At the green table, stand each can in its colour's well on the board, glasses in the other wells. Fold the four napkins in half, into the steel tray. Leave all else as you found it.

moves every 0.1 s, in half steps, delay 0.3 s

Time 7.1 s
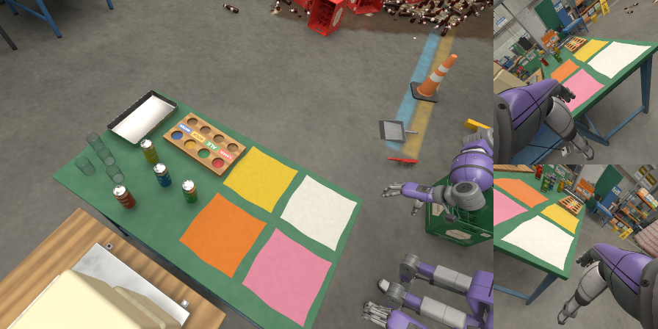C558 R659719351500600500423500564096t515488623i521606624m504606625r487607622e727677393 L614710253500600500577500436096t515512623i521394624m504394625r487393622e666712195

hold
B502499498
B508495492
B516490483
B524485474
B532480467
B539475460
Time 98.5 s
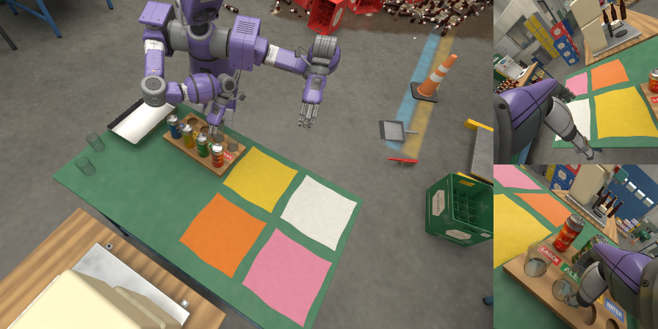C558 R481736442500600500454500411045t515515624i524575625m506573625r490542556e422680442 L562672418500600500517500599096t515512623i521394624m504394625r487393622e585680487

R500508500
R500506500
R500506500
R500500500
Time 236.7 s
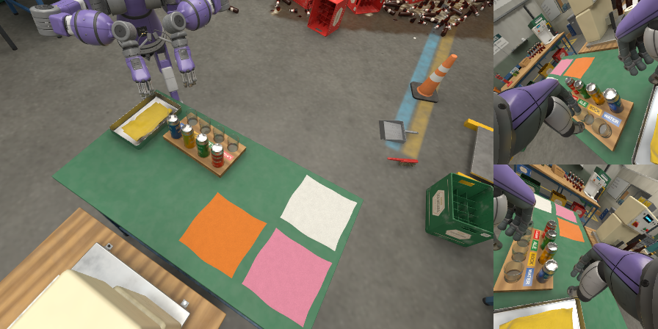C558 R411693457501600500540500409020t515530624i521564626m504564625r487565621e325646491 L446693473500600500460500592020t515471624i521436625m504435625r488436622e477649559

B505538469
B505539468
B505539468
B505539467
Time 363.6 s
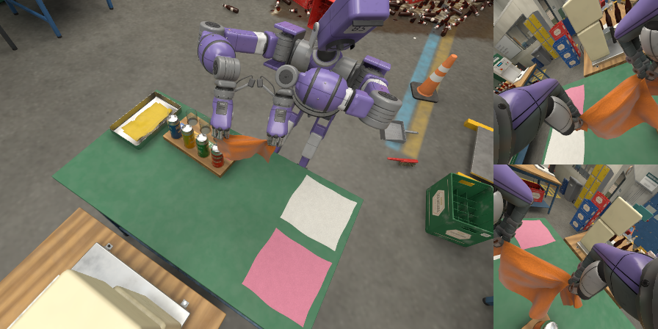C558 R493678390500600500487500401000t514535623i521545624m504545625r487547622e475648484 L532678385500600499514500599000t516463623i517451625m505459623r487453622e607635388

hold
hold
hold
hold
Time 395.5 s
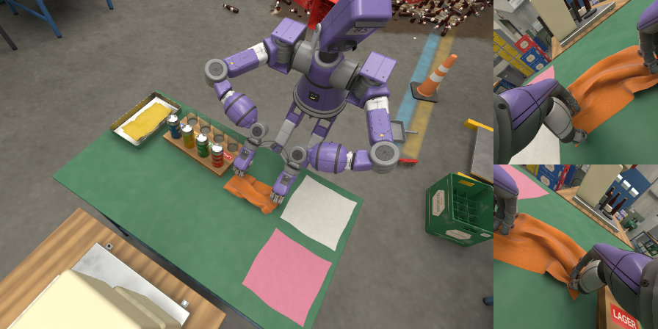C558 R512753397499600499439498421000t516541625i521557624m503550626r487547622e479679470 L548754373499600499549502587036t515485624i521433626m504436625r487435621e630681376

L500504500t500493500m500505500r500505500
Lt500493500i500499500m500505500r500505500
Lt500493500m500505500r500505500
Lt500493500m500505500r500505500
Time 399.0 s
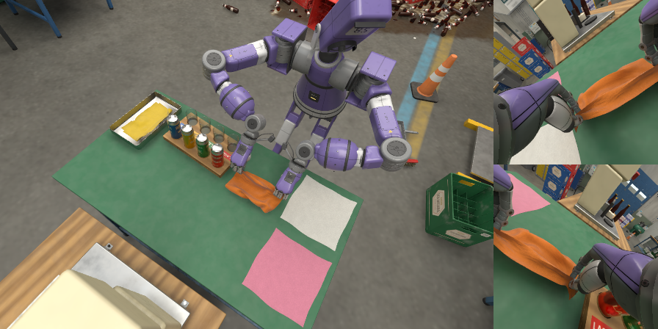C558 R509740395500600500445500416000t516542624i522557624m503550627r487547622e477670473 L550741369500600500553500585000t518459623i521442624m505450627r487450622e635673375

R496468493 L497468492
R496468493 L496468493
R496468493 L497468494
R496468493 L499468493
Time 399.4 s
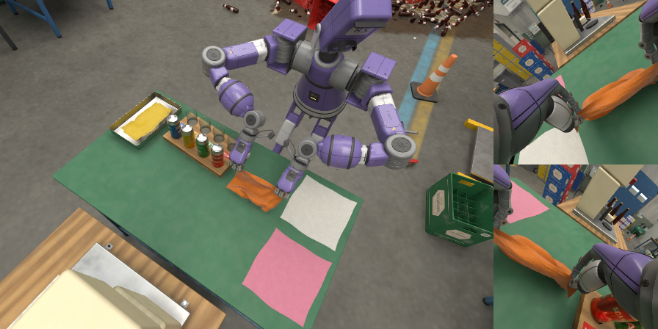C558 R508733393500600500446500416000t517543624i522557624m503549626r487547622e477667473 L550734367500600500553500585000t518459623i521441624m505450627r487450622e636669375

R496470493 L497468492500502500500
R496468493 L497468492e499476501
R496468493 L496468493
R497472494 L496472493
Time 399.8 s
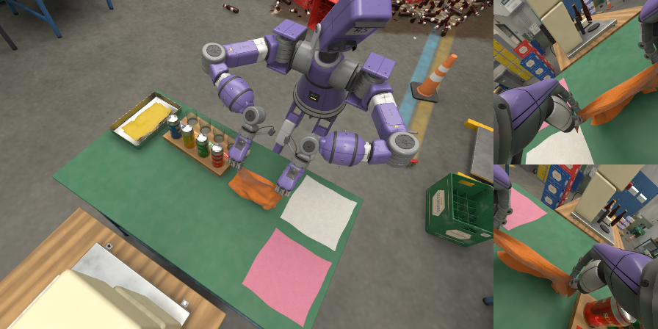C558 R507726392500600500446500416000t517543624i522557624m503549626r487547622e477664474 L549727366500600500553500585000t518459623i521441624m505450627r487450622e637666375

R497478494 L497478494
R499484496 L499482496
R497488497 L500488497
R499492499 L500494497
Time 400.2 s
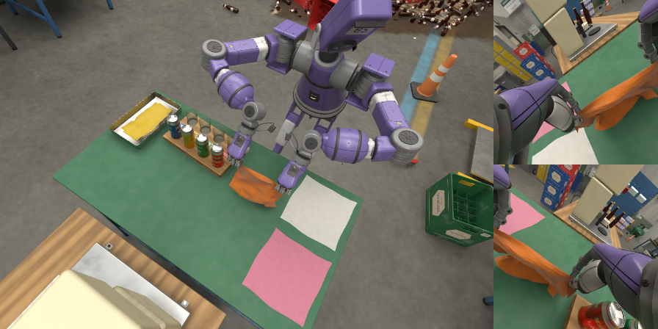C558 R507720390500600500446500416000t517544624i522557624m503549626r487547622e477660474 L548720364500600500554500584000t518459623i521441624m505450627r487450622e637662375

hold
L500500500
hold
hold
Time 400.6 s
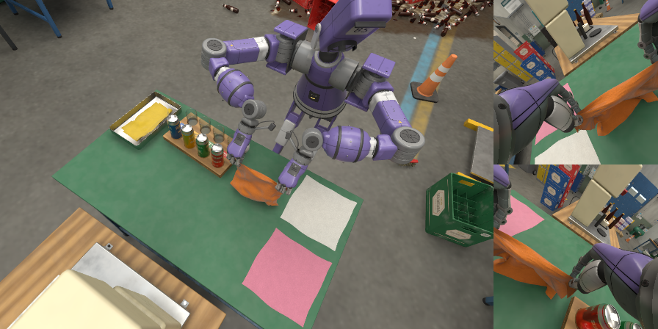C558 R506717389500600500446500416000t517544624i522557624m503549626r487547622e477659473 L548717364500600500554500584000t518459623i521441624m505450627r487450622e637661375

R497492497e500488503 L499494499
R496484493 L497486494
R494474489499500499500 L494476489
R493468487 L493470487
R489456486 L491458486
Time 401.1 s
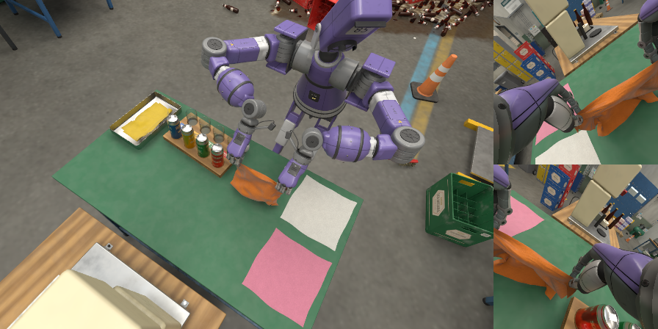C558 R506715389500600500446500416000t517544624i522557624m503549626r487547622e478658473 L547716363500600500554500584000t518459623i521441624m505450627r487450622e636661375

R489452483 L490452484
R489450480 L489450480
R487452479 L486452477
R482460473 L482460470
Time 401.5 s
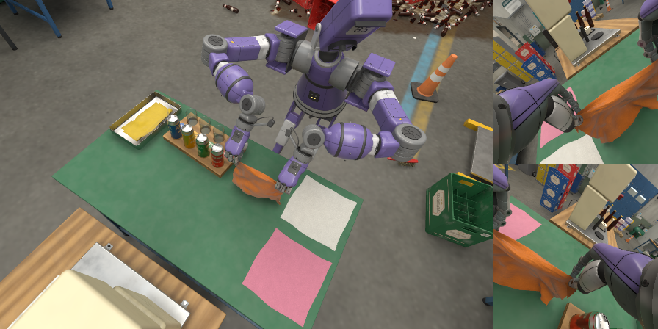C558 R504707386501600499446500416000t517544624i522557624m503549626r487547622e478655473 L546709360500600500554500584000t518459623i521441624m505450627r487450622e635658376

R477470463 L477468463e477480503
R474482458 L474482458
R472490455 L473490453
R472496455 L472496455
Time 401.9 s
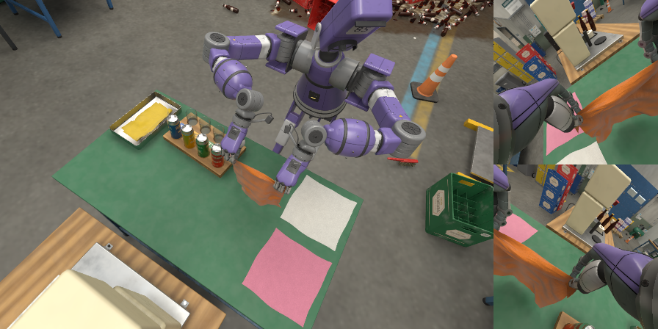C558 R501698381501600499446500416000t517544624i522557624m503549626r487547622e480651471 L542699355500600500554500584000t518459623i521441624m505450627r487450622e632654376

R470500453 L472498455
R470498453 L470498453
R472498455 L473500453
R472500455 L473500453
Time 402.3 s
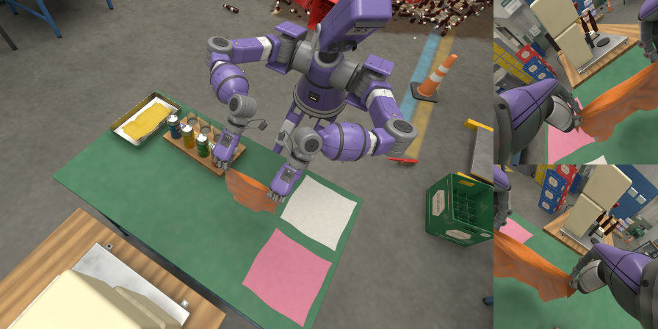C558 R495696371501600500446500416000t517544624i522557624m503549626r487547622e483651465 L536697345500600501554499584000t518459623i521441624m505450627r487450622e626653376

R470502453 L473502453
R472510458 L473510456
R476522462 L476522462
R483530472 L484530473e472510506
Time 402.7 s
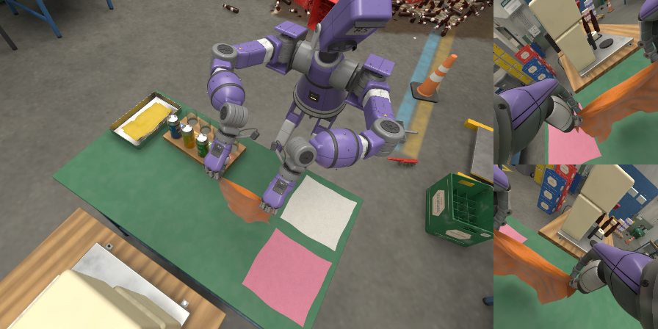C558 R488696361501600500446500416000t517544624i522557624m503549626r487547622e488653457 L530697335500600501554499584000t518459623i521441624m505450627r487450622e617654377

R491530486 L491532486
R496526496 L496526493
R499518499 L500520497
R499510499
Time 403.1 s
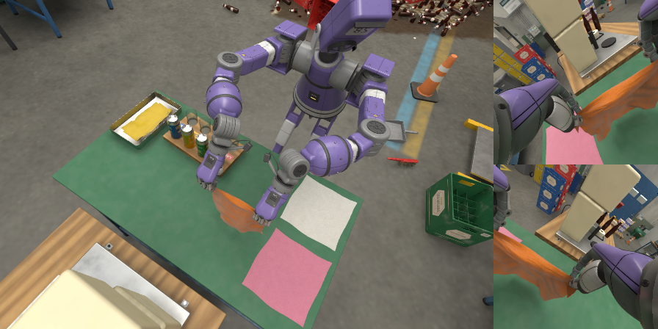C558 R484701354501600500446500416000t517544624i522558624m503549626r487547622e493656450 L525702328500600500554500584000t518459623i521441624m505450627r487450622e608657379

L500502500
L500500500
hold
hold
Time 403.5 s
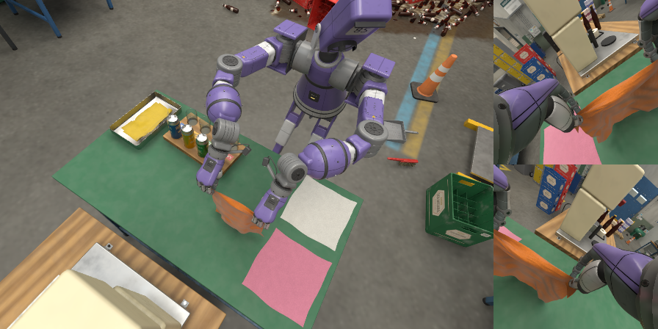C558 R483704353501600499446500416000t517544624i522558624m503549626r487547622e493658450 L525705327500600500554500584000t518459623i521441624m505450627r487450622e607659379

hold
hold
R503504506 L503504506
R507508513 L507508510
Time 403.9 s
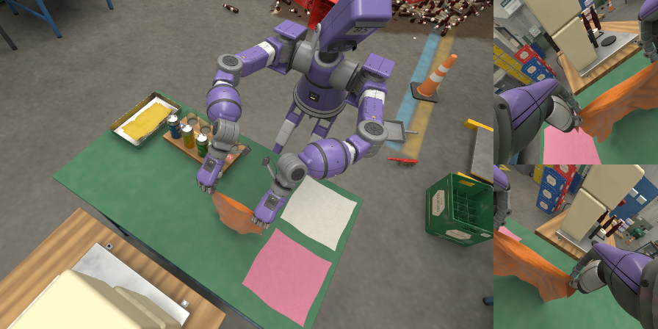C558 R483704353501600499446500416000t517544624i522558624m503549626r487547622e493658450 L525705327500600500554500584000t518459623i521441624m505450627r487450622e607659379

R510514518 L511514517
R513516521 L513516521
R516520524e483496520 L517520525
R518522530 L518524530
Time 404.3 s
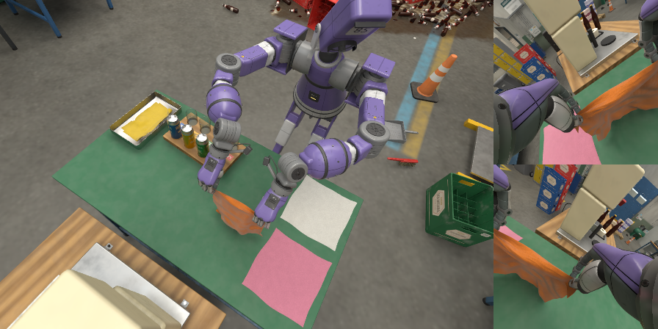C558 R484705355501600499446500416000t517544624i522558624m503549626r487547622e492658451 L526706329500600500554500584000t518459623i521441624m505450627r487450622e609659379

R520524531 L520524531
R519526532 L520524531
R517528531 L518526530
R517526528 L517528528
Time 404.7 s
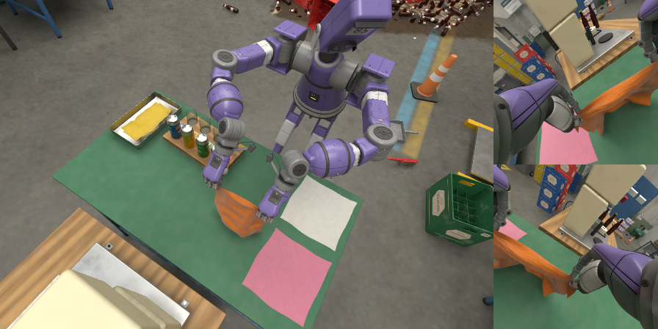C558 R488710360501600499446499416000t517544624i522557624m503549626r487547622e488658456 L530711335500600500554500584000t518459623i521441624m505450627r487450622e615661377

R518528527 L518528527e523506497
R517530528 L518530527e517504497
R517528528 L517530525
R517530528 L517530528
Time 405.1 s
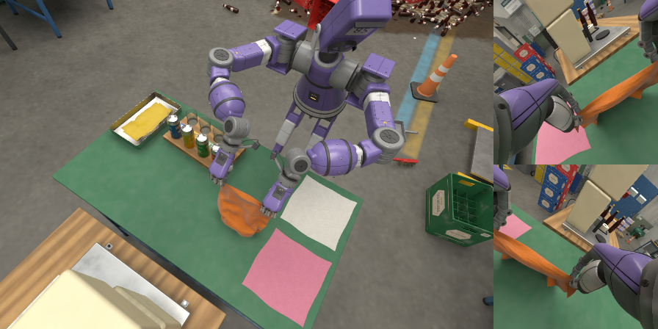C558 R492716367501600499446499416000t517544624i522557624m503549626r487547622e484660461 L534717341500600500554500584000t518459623i521441624m505450627r487450622e621663376

R517530528 L517528528
R516530527 L517528528
R516530527 L518530527
R517528525 L517530525
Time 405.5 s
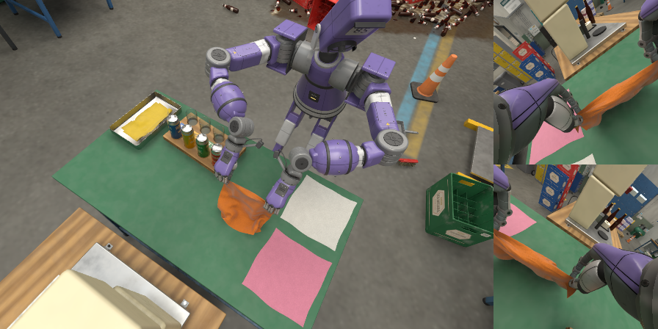C558 R496722373501600499446499416000t517544624i522557624m503549626r487547622e482662464 L537723347500600500554500584000t518459623i521441624m505450627r487450622e626664375

R517530528 L517530528
R517530528 L517530528
R517530528 L517532528e514508500
R517530528 L518530527
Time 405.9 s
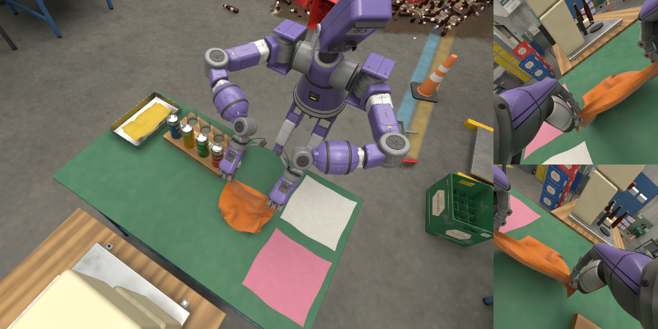C558 R500728379501600499446499416000t517544624i522558624m503549626r487547622e480665467 L541729353500600500554500584000t518459623i521441624m505450627r487450622e629668375

R517530528 L518528527
R517530528 L517530528
R517528528 L516530527
R517530528 L516530527
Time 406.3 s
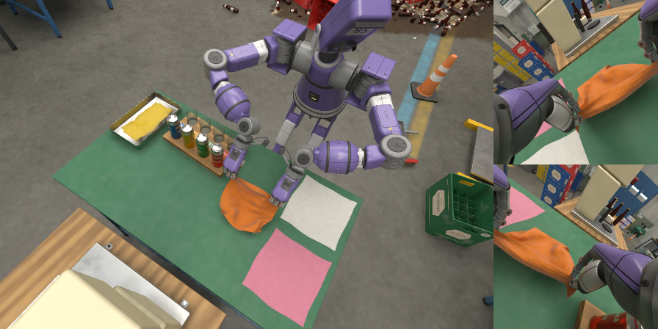C558 R504735385501600499446500416000t517544624i522558624m503549626r487547622e479668470 L545736359500600500554500584000t518459623i521441624m505450627r487450622e632670375

R516528527 L518528527
R517530528 L520530528
R518528527 L517530528
R517530528 L517530528e506510503
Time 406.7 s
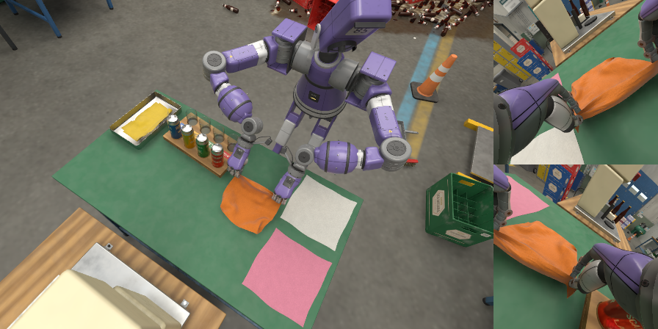C558 R507741391501600499446500416000t517544624i522558624m503549626r487547622e478671472 L549742365500600500554500584000t518459623i521441624m505450627r487450622e635674375

R517528528 L518528530
R518526530 L518524530
R516522527 L517522525
R514516523 L513516521
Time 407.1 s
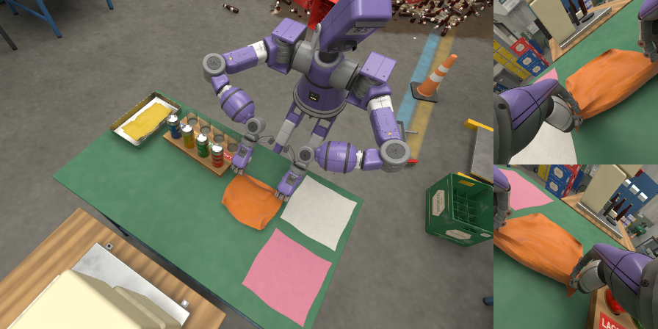C558 R511747397501600499446499416000t517544624i522558624m503549626r487547622e477675473 L553749371500600500554500584000t518459623i521441624m505450627r487450622e637677376

R510512516 L510512516
R509510511 L507508510
R503506506 L504506507
hold
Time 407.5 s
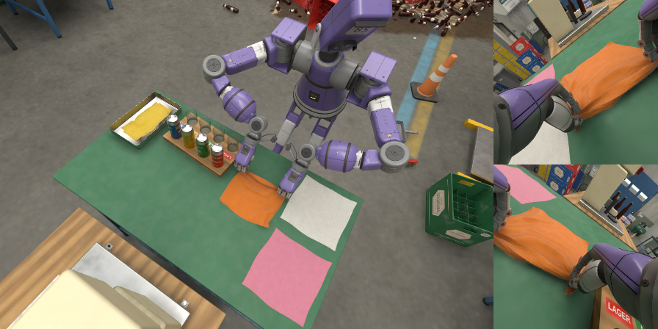C558 R514751402501600499446499416000t517544624i522558624m503549626r487547622e477678475 L556753377500600500554500584000t518459623i521441624m505450627r487450622e639680376

hold
hold
R500496500 L501500501
R500492500 L501496501
R500488500 L503490500
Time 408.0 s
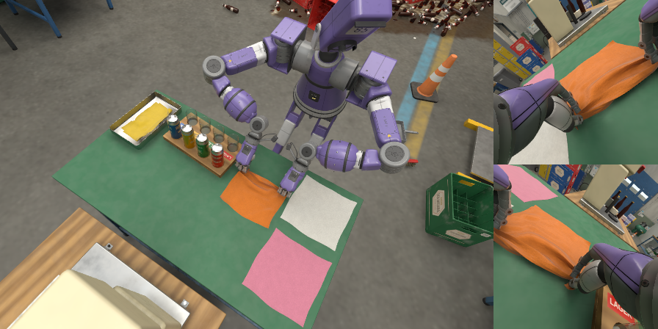C558 R515753404501600499446500416000t517544624i522558624m503549626r487547622e477679475 L556753378499600500554501584000t518458623i521442624m505450627r487450622e639681376

R500486500 L501484499
R499482499 L499480499
R499480496e499482496 L497482497
R494490492497500503500 L494492492497500503500e499492499
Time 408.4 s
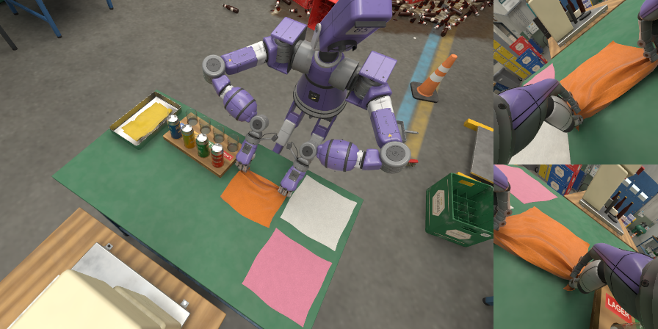C558 R515751403501600499446500416000t517544624i522558624m503549626r487547622e477678476 L557752378500600500554500584000t518458623i521441624m505450627r487450622e639681376

R493502487493500504500 L491502486493500504500
R490510484492500506500 L490508484493500504500
R490514484493500504500 L490514484493500504500
R490512484494500503500 L490512482494500503500
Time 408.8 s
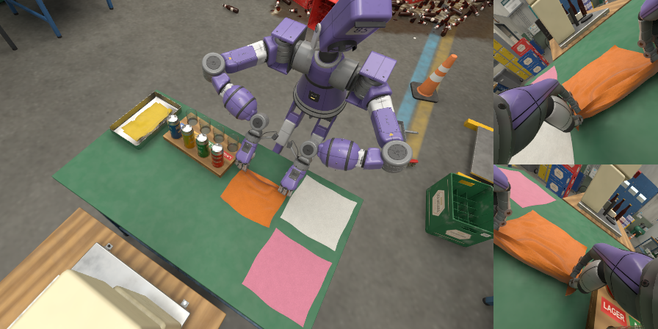C558 R514748402499600498446498416000t517544624i522558624m503549626r487547622e477676475 L556749376498600498554502584000t518458623i521441624m505450627r487450622e640679376

R490510484496500504500 L490512484496500501500
R491510486497500503500 L493512487497500503500
R491510489496500501500 L494508489497500503500
R494506492 L496504490496500501500
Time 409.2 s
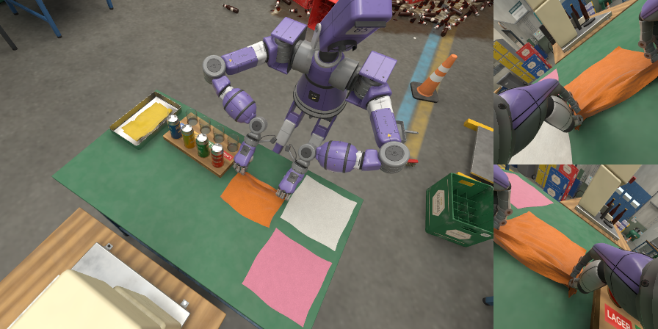C558 R512750399496600493446492416000t517544624i522558624m503549626r487547622e477678474 L554751373496600494554507584000t518458623i521441624m505450627r487450622e638680376

R496504496 L496504493
R497502497
hold
hold
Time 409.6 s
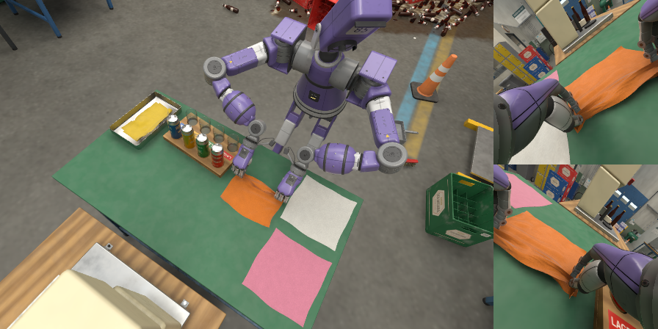C558 R511752396495599491447490416000t517544624i522558624m503549626r487547622e478679474 L552753370495599491554510584000t518458623i521441624m505450627r487450622e637682376

hold
Rt500515493i499493497m501494496r500502500 Lt499487495i499507498m500506496r500499500
Rt499501498i499500500m500505499r500509500 Lt498499499i499500500m499496498r500491501
Rt498485501i499509501m500516501r500519501 Lt497513501i500492501m499484500r500486500
Rt497479501i500511501m501520499r499520500 Lt497518502i500490501m500481500r500482500
Rt497479502i500511501m501517500r501513500 L500502500t497519502i500490501m500484500r501488499
Rt499489500i500505500r501507499 Lt499510501i500495500r500492500
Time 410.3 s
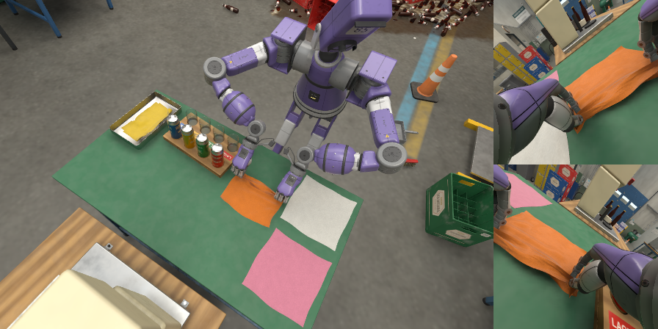C558 R510752396495599491447490416000t518544623i521559624m503550626r487549622e478679474 L552753370495599491554510584000t518458622i521441624m504449626r487448622e637682376

Rt500497500m500503500 Lt500503500r500497500
Rr500502500
Lt500501500
hold
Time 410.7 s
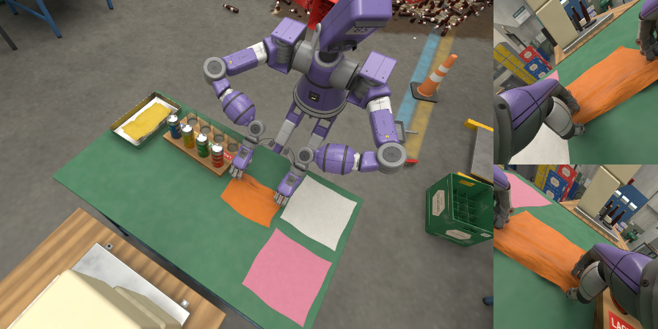C558 R510752396495599491447490416031t515524624i521570625m504570625r488569622e478679474 L552753370495599491554510584030t515476624i521430625m504430625r488431622e637682377

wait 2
Lt501501501
hold
R501498501 L500498500t501502501
R501492501501500499500 L500494503503500500500
R503484503504500499500 L503486506504500499500t500501500
R504478507507500496500 L504478507507500496500
R507476510507500496500 L507474510507500496500t500499499e501476496
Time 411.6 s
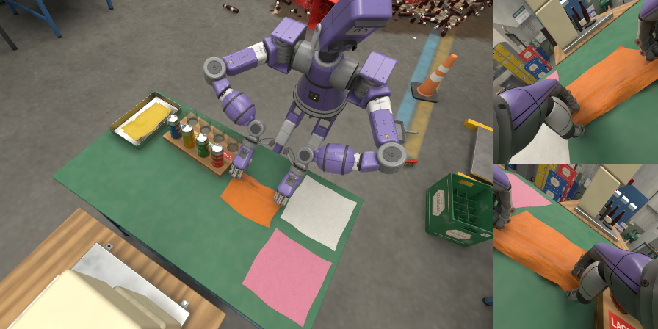C558 R511752396495599491447490416032t515524624i521570625m504570625r488570622e478679474 L552753370495600492554510584032t515477625i521430625m504430625r487430622e637682377

R510476516507500496500 L510476516507500496500
R511478520506500497500 L511478520
R511480520506500497500 L510478518504500496500
R510486516 L510484516504500496500
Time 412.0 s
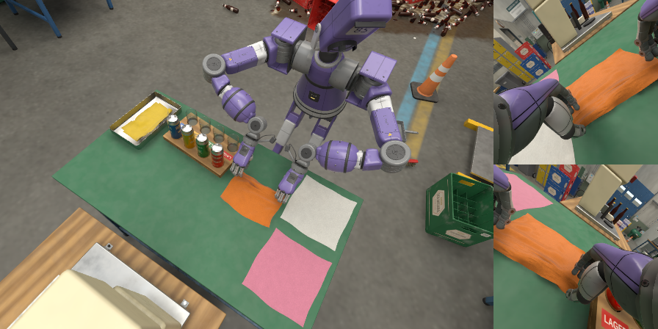C558 R512747398498600495446495416032t515524624i521570625m504570625r488570622e477676474 L553748372497600496554504584032t515477624i521430625m504430625r487430622e638679376

R506490508503500497500 L507490510
R503494506 L506496506503500500500
L501498501
hold
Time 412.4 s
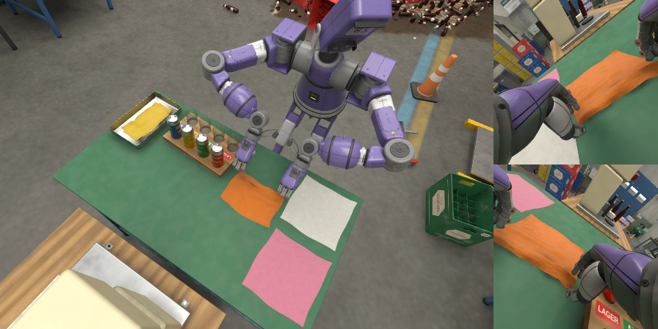C558 R514743402500600499446499416032t515524624i521570625m504570625r488570622e476674475 L556744376500600499554501584032t515476624i521430625m504430625r487430622e639676376

hold
hold
R501508499 L500506500
R501516499503500500500 L500514500501500499500
R501524499504500499500 L500524500503500497500
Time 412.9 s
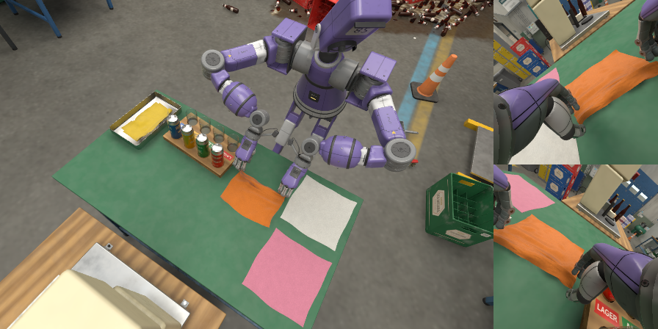C558 R514743402501600499446500416032t515524624i521570625m504570625r488570622e476673476 L556744377500600500554500584032t515476624i521430625m504430625r487430622e640676376

R501528499504500499500 L499530499504500496500
R500532500504500499500 L500532500
R500532500503500497500 L501528499504500499500e493508501
R501522499503500497500 L501522499
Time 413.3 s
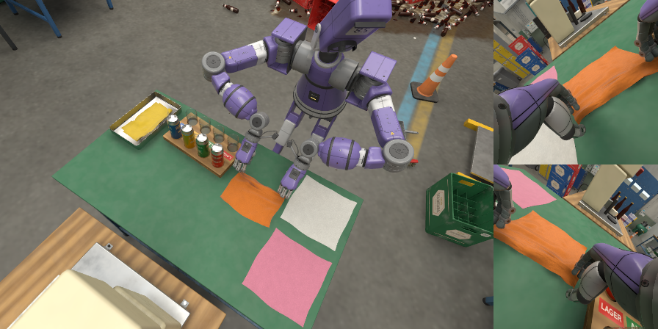C558 R515747402501600501446502416032t515524624i521570625m504570625r488570622e477674475 L556748377501600502554498584032t515476624i521430625m504430625r487430622e639677376

R501514499 L499514499501500499500
R500508500
hold
hold
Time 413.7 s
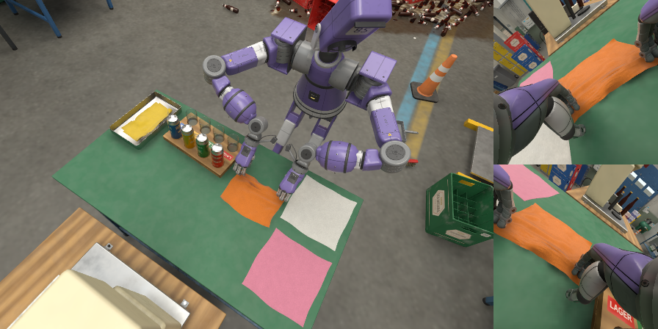C558 R515752402503600504446505416032t515524624i521570625m504570625r488570622e477677474 L556753376503600504554495584032t515476624i521430625m504430625r487430622e638679376

Li500500501m500500501
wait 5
Ri500501501
hold
Li500500499
Lm501500500
R500502503m499500501 L503502503
R503502506 L504502507
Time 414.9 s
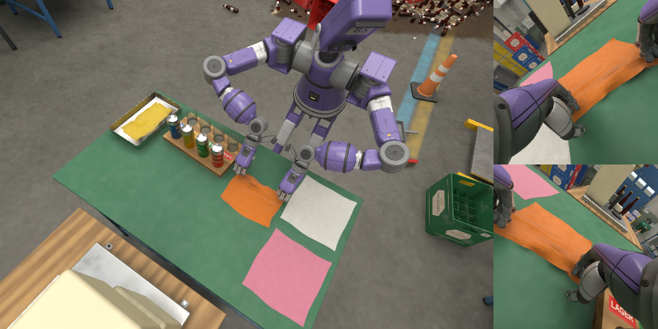C558 R515753402503600504446505416031t515524624i521570626m504570625r488570622e478678474 L556753376503600504554495584031t515476624i521430626m504430625r487430622e638679376

R509502514 L509502514
R514502523 L514502523
R520500531i501500499 L520502531m499500500
R523500537i500500499m501499499 L523500537
R524500538m501500499 L526500540
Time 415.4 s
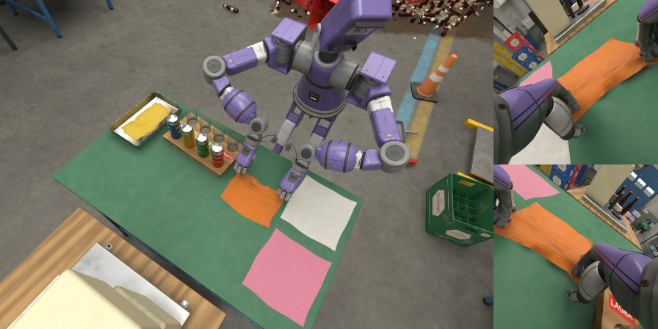C558 R516753404503600503446504416032t515524624i521570626m503570626r488570622e477678474 L557753378503600504554495584031t515476624i521430625m505430625r487430622e638680376

R524500538 L524502538
R524502538 L523502537
R523502537 L521504535
R520502531 L520504531
